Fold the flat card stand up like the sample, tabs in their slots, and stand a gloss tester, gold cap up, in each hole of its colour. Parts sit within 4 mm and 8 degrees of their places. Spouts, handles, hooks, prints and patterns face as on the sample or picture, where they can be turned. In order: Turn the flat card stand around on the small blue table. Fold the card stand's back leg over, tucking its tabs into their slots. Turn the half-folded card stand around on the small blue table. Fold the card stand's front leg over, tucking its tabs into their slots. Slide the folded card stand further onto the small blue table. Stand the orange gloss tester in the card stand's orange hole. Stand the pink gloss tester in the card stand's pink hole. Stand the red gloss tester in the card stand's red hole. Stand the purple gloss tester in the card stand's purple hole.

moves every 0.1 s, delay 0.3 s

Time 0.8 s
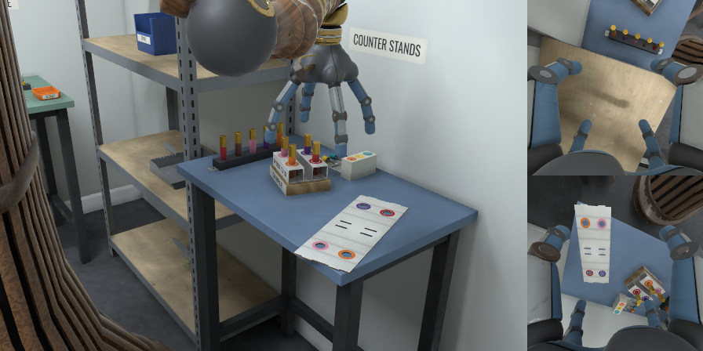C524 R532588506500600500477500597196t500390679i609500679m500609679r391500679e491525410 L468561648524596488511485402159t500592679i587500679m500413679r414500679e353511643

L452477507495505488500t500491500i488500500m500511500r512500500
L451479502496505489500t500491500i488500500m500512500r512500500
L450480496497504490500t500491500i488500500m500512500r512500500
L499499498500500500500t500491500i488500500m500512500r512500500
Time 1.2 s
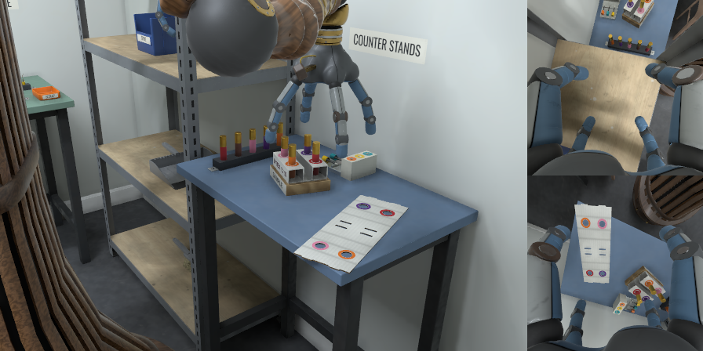C524 R532588506500600500477500597196t500390679i609500679m500609679r391500679e491524410 L450551655542588478499476403135t500581679i573500679m500427679r427500679e332514626

Lt500489500i488500500m500512500r512500500
Lt500488500i487500500m500513500r513500500
Lt500488500i487500500m500513500r513500500
Lt500487500i494500500m500507500r506500500
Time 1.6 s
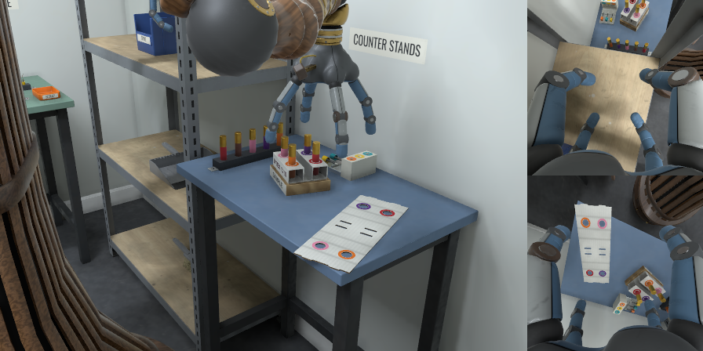C524 R532589506500600500477500597196t500390679i609500679m500609679r391500679e491524411 L446549656545586476497475403109t500569679i558500679m500441679r442500679e327514621

L499499498t500487500i494500500m500506500r506500500
Lt500487500
Lt500495498i489500497m500511497r511500497
L499500497t500498500i499500500m500502500r501500500
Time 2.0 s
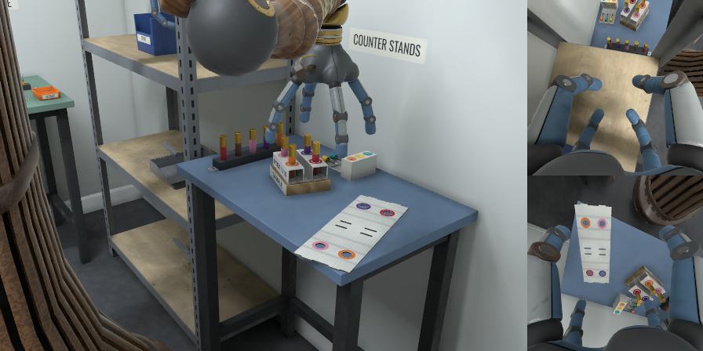C524 R532588506500600500477500597196t500390679i609500679m500609679r391500679e491524410 L446549655545586476497475403079t500553679i546500679m500454679r454500679e327515620

L496506496t500498500m500499500
L492514493
L486524488
L481530483
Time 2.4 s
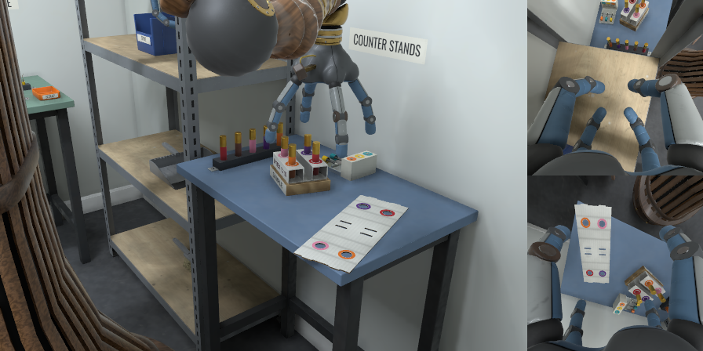C524 R532588506500600500477500597196t500390679i609500679m500609679r391500679e491524410 L446550655545586476497475403065t500544679i540500678m500460678r460500678e327515620

L474524473501501499500
L470514462501501498500
L469505456501501496500
L469500455501503494500e471493445
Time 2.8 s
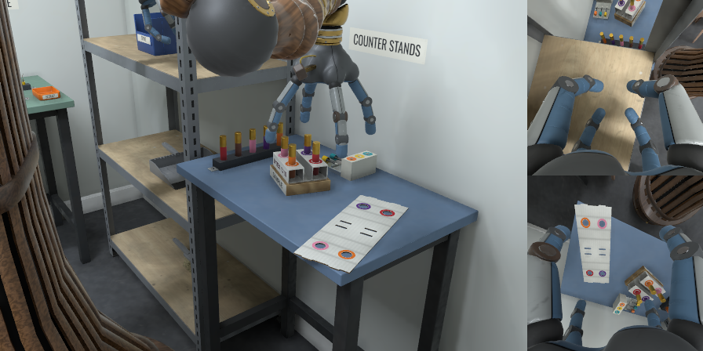C524 R532589506500600500477500597196t500390679i609500679m500609679r391500679e491524411 L439561649546586476497475403065t500542679i542500679m500458679r458500679e323519610

L471497455500506491500e472488445
L474494456500508488500e477487443
L481491461500512484500e495501443
L489488468499516480500e507510455
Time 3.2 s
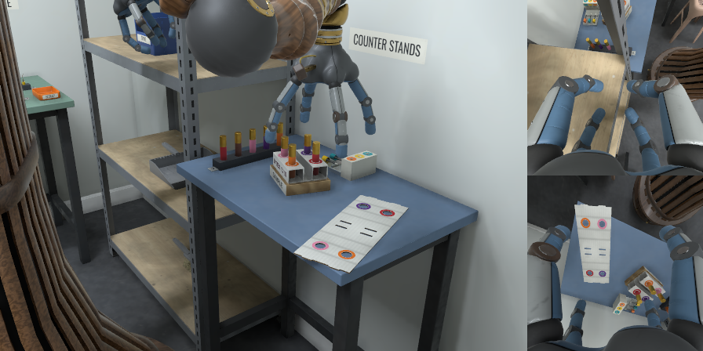C524 R532588506500600500477500597196t500390679i609500679m500609679r391500679e491525411 L426563631552582477492478403065t500542679i542500679m500458679r458500679e311519585

L497486478499516480500e508509478
L502487488499515482500
L504490494498512487500
L503494498499508492500
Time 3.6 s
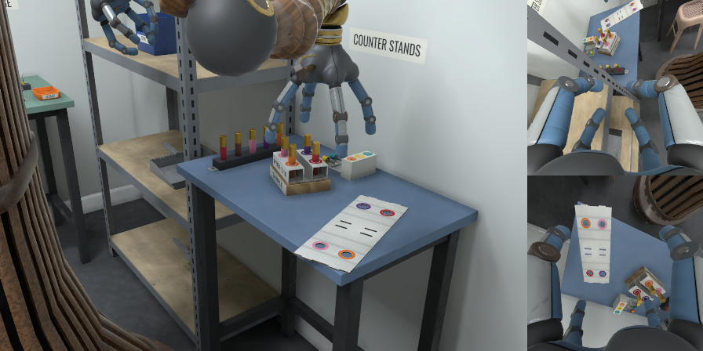C524 R532588506500600500477500597196t500390679i609500679m500609679r391500679e491524411 L420558615566567466469484406065t500542679i542500679m500458679r458500679e307518560

L501497499500504495500
hold
hold
hold
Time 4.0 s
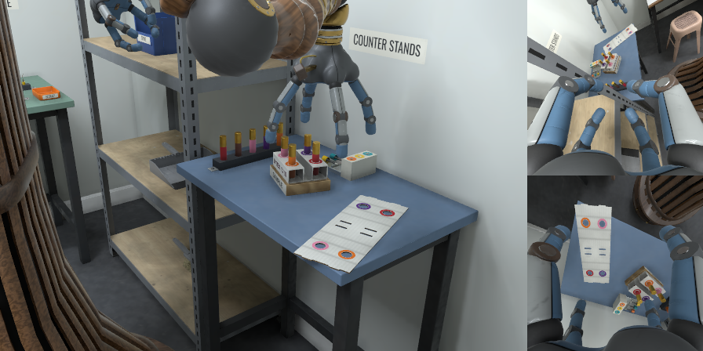C524 R532589506500600500477500597196t500390679i609500679m500609679r391500679e491524411 L422554613571555455453490412065t500542679i542500679m500458679r458500679e309521561

hold
hold
hold
hold
L498499498
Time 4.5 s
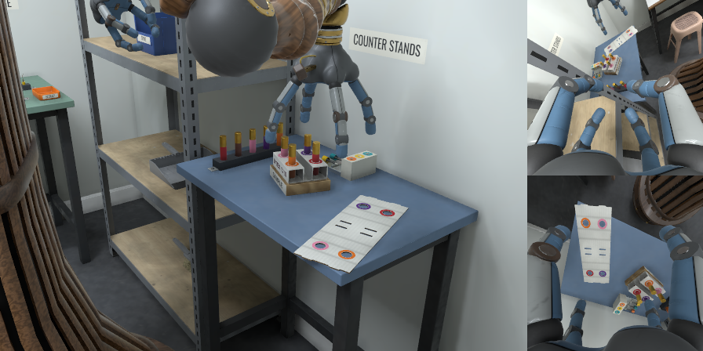C524 R532589506500600500477500597196t500390679i609500679m500609679r391500679e491524411 L422554613571554455452490413065t500542679i542500679m500458679r458500679e310522561

hold
hold
hold
B499499499
B496493494
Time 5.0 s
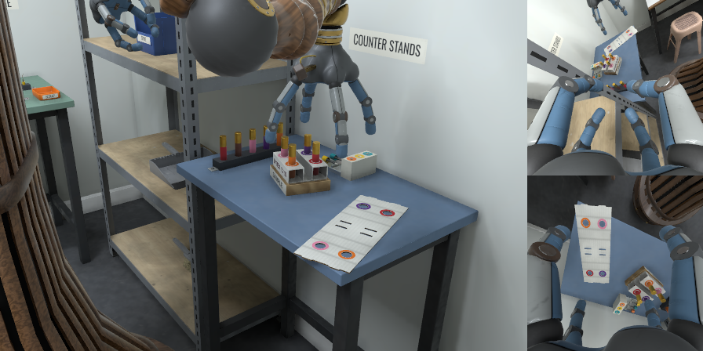C524 R532588506500600500477500597196t500390679i609500679m500609679r391500679e491524411 L422554612571554455453490413065t500542679i542500679m500458679r458500679e309521561

B489483487
L499498496500500500500 B482472479
B475463473
B470455467
B467450463
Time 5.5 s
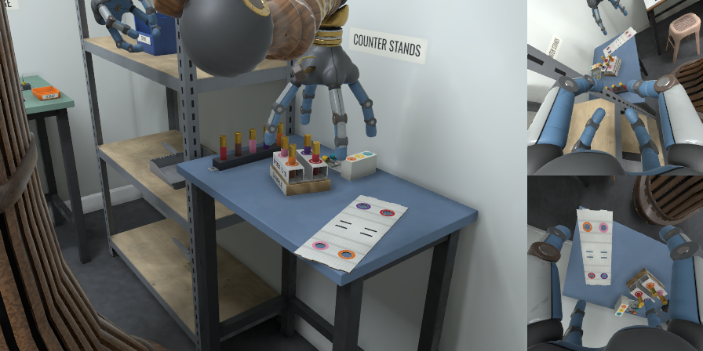C524 R531589501500600499479501598196t500390679i609500679m500609679r391500679e488524405 L423555609570554453451489414065t500542679i542500679m500458679r458500679e309521558

B465448461
B465448460
B466450461
B469454464
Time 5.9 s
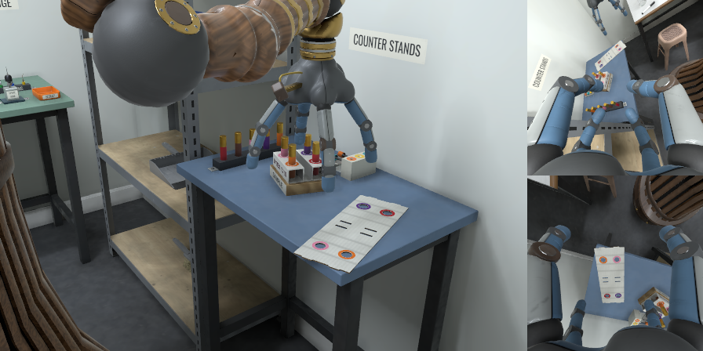C524 R522588464500600500488500599196t500390679i609500679m500609679r391500679e470524374 L425554582565554447443490419065t500542679i542500679m500458679r458500679e307521544

B473460469
B478468475
B485477482
B492487490
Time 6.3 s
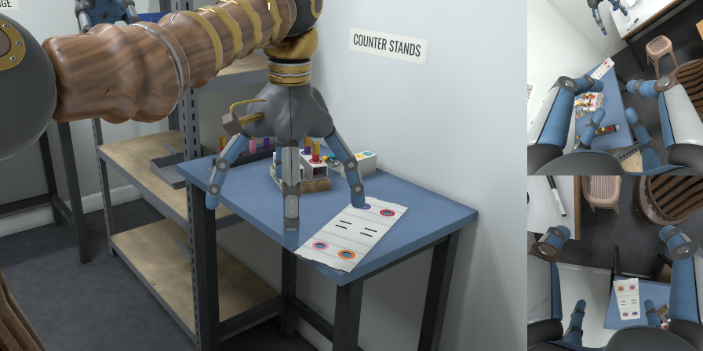C524 R508588423500600500500500600196t500390679i609500679m500609679r391500679e445524341 L425554552559554440434490426065t500542679i542500679m500458679r458500679e304521529

hold
hold
B502505504
R498499497 B505511508
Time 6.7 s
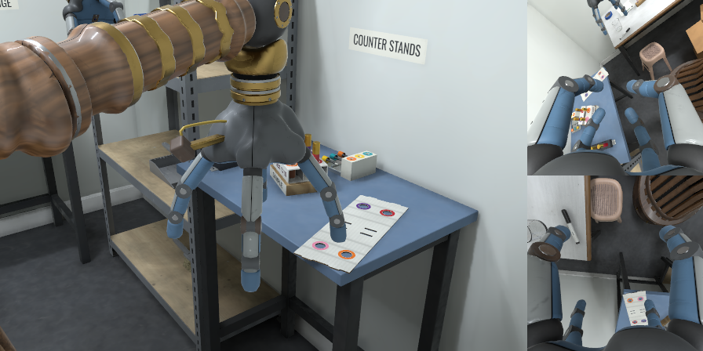C524 R498588404500600501506499600196t500390679i609500679m500609679r391500679e432524326 L423554538555554437430490430065t500542679i542500679m500458679r458500679e301522522

hold
hold
hold
hold
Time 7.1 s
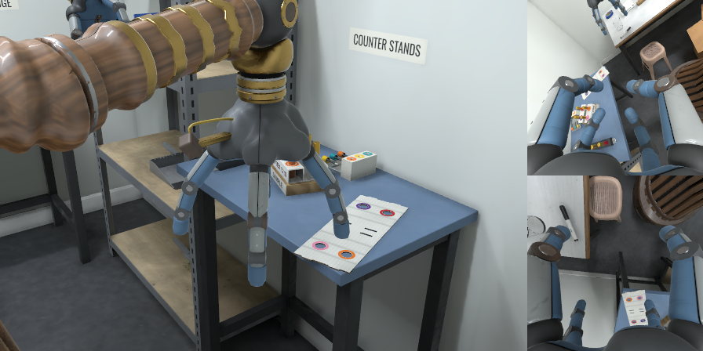C524 R500589408500600500505500600196t500390679i609500679m500609679r391500679e434524329 L424554541556554437430490429065t500542679i542500679m500458679r458500679e301521523

hold
hold
hold
hold
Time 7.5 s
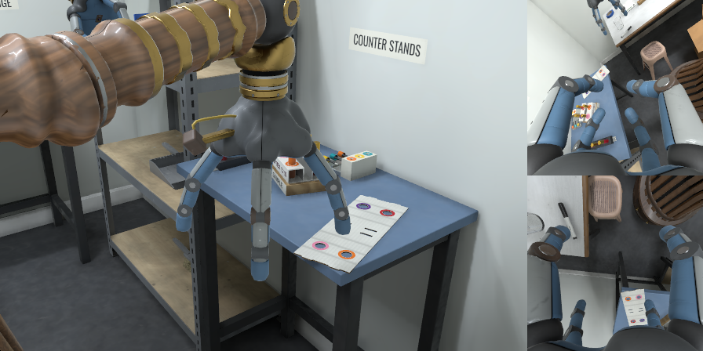C524 R501588409500600500504500600196t500390679i609500679m500609679r391500679e435524329 L424554542556554437430490429065t500542679i542500679m500458679r458500679e301521523

hold
hold
hold
hold
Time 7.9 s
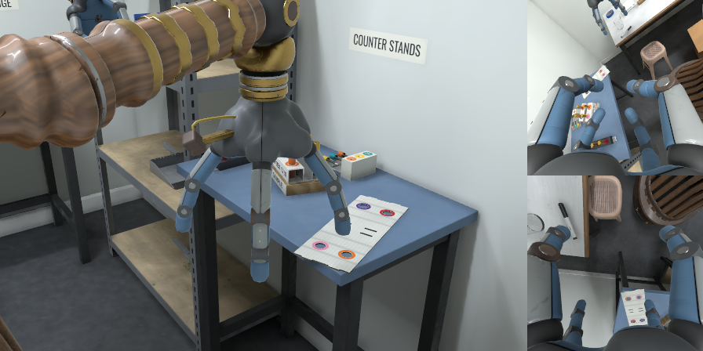C524 R501589410500600500504500600196t500390679i609500679m500609679r391500679e435524329 L424554542556554437430490429065t500542679i542500679m500458679r458500679e301521524

hold
hold
hold
hold
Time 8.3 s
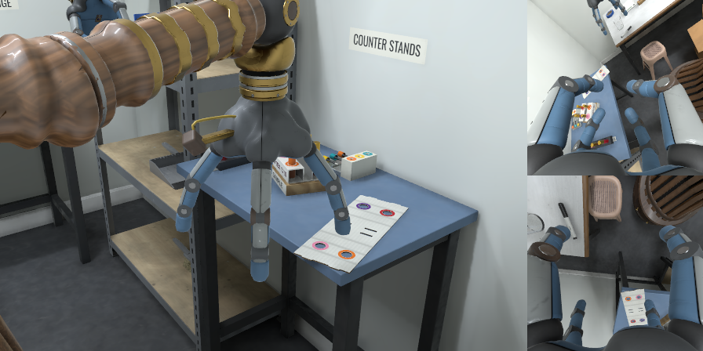C524 R501589410500600500504500600196t500390679i609500679m500609679r391500679e435524329 L424554542556554437430490429065t500542679i542500679m500458679r458500679e301521524

B501502502
B503504503
B503505503
B502503502
R499501500 L499501500 B499498499
R498504499e500505500 L498504499e500505500
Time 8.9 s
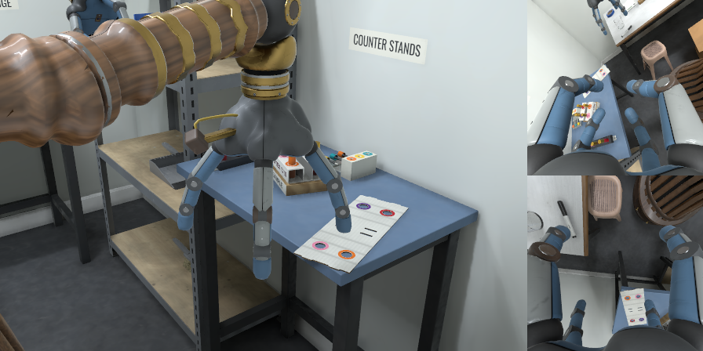C524 R501588411500600500504500600196t500390679i609500679m500609679r391500679e436524331 L424554543557554438431490428065t500542679i542500679m500458679r458500679e302521524

R497509496e500511500 L497508496e500511500
R498514498e501516500 L498513497e500517501
R500519501e501519501 L500520501e501520501
R501524501e500521501 L500525502e501522500
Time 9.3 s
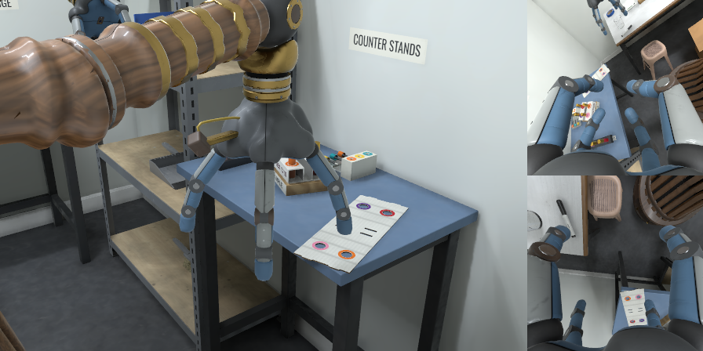C524 R501590411500600500504500600196t500390679i609500679m500609679r391500679e436525331 L424556543556554437431490429065t500542679i542500679m500458679r458500679e302522524

R500526501e499522501 L499526501e501522499
R498523500e499522500 L498523500e500521500
R498519499e500521500 L498519499e500521501
R499519498e500521500 L499518498e500521501
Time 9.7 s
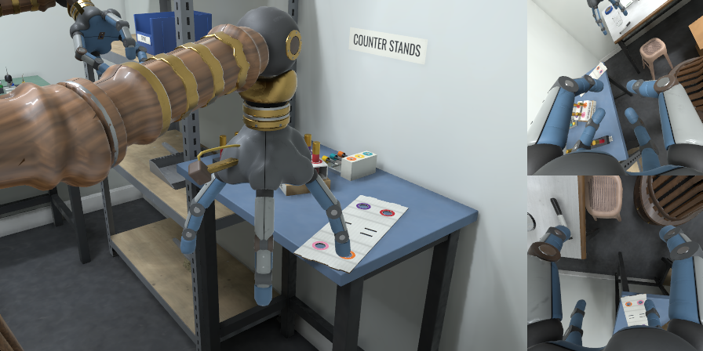C524 R502600411500600500504500600196t500390679i609500679m500609679r391500679e436533331 L424565543556554437431490429065t500542679i542500679m500458679r458500679e302530524

R499520499e500520500 L499520499e501521500
R499519499e500519500 L499519500e501520500
R499518499e501519500 L499518500e500519501
R499519500e501520500 L499519499e500520501
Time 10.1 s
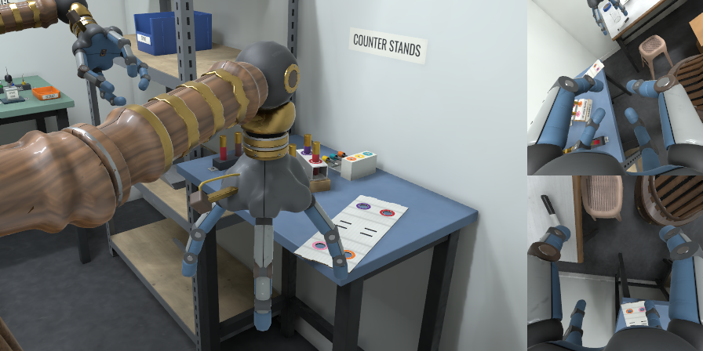C524 R501609411500600500504500600196t500390679i609500679m500609679r391500679e436543331 L424575543556554437431490429065t500542679i542500679m500458679r458500679e302540524

R499520500e500521500 L499520499e500521500
R499520499e500521500 L499520499e501521500
R499520499e500520500 L499520500e500521500
R499520500e501520500 L499520500e500520501
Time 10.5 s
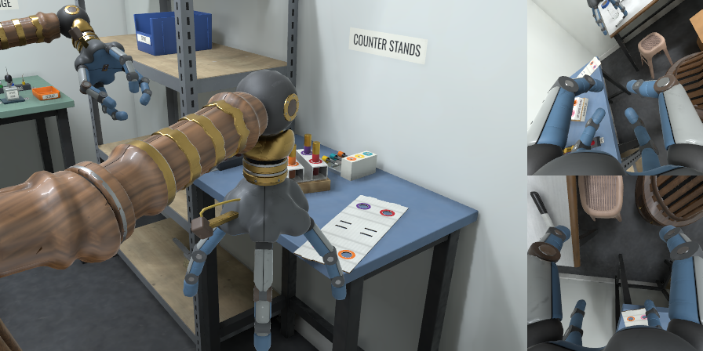C524 R501618411500600500504500600196t500390679i609500679m500609679r391500679e436552331 L424584543556554437431490429065t500542679i542500679m500458679r458500679e302548524

R499519500e501520500 L499519499e500520501
R499519499e500520500 L499519499e500521500
R499518499e500520500 L499519500e500521500
R499519500e500520500 L499519500e500521501
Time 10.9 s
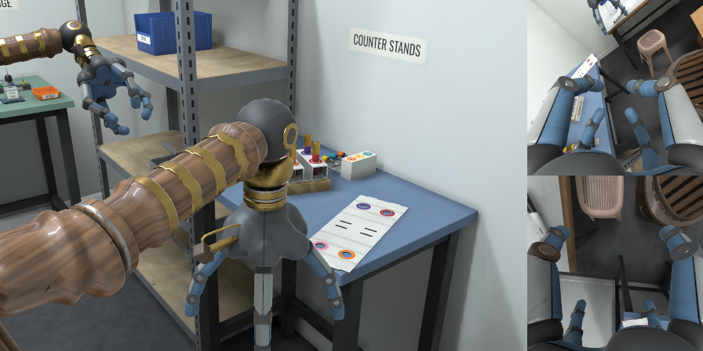C524 R501627411500600500504500600196t500390679i609500679m500609679r391500679e436561331 L424593543556554437431490429065t500542679i542500679m500458679r458500679e302557524

R499519500e501521500 L499519499e500521501
R499517499e501520500 L499517499e500521501
R500512499e502517500 L499512500e500518502
R500507500e501510500 L499507500e500510501
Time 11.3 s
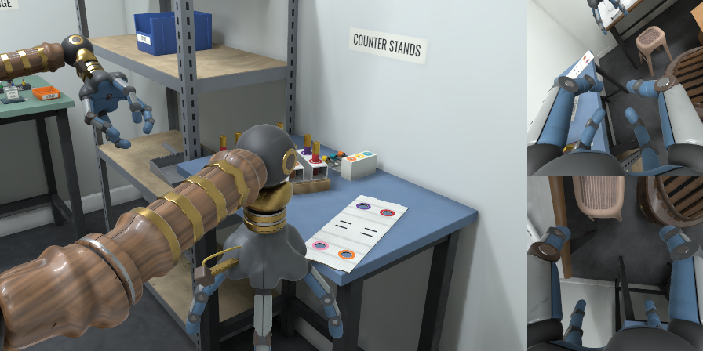C524 R501636411500600500504500600196t500390679i609500679m500609679r391500679e436570331 L424602543556554437431490429065t500542679i542500679m500458679r458500679e302567524

hold
hold
hold
hold
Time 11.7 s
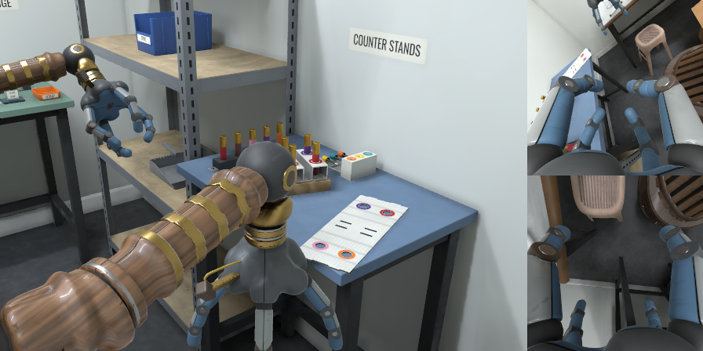C524 R502641411500600500504500600196t500390679i609500679m500609679r391500679e436577331 L424606543556554438431490429065t500542679i542500679m500458679r458500679e302574524

Ri502500499r498500499
Ri510500496r490500496
Ri521500490r479500490
Ri525500487r475500487
Ri521500487r479500487
Ri516500488r484500488
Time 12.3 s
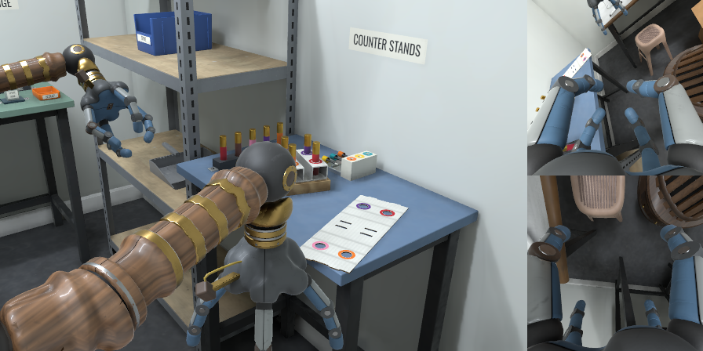C524 R501641411500600500504500600196t500390679i613500678m500609679r387500678e436577331 L424606543556554438431490429065t500542679i542500679m500458679r458500679e302574524

Ri510500492r490500492
Ri506500495r494500495
hold
R497501502500502500500t500504500m500496500 L502499499501501499500
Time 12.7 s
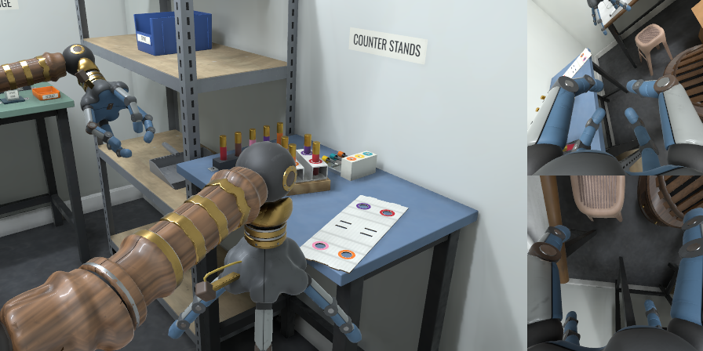C524 R501641411500600500504500600196t500390679i640500663m500609679r360500663e436577331 L424606543556554438431490429065t500542679i542500679m500458679r458500679e302574524

R492506507500508500500t500510500m500490500 L510498498505504496500
R484513515501515500500t500512500m500489500 L523497498510507492500
R476521525501524501500t500510500m500489500 L538495498517512487500
R473527530501532500500t500507500m500489500 L548493497521515484500
